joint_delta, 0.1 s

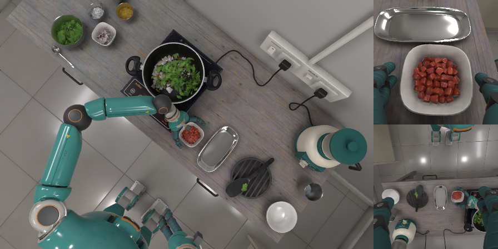R joints 167 61 -89 83 141 -115 -23, 353 -117 499, 0 0 -100, 0 100 0, 126, tips 0 -75 146, 12 74 147, -12 74 147. L joints 95 52 -77 77 -57 55 -153, 581 44 38, -4 -64 -77, -100 6 0, 123, tips 0 71 145, 12 -70 146, -12 -70 147. Torso joints 411. Camera 528 27 1213, 6 5 -100, 63 -78 0

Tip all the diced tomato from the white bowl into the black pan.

L500499500499500500500499t500497500i500502500m500502500
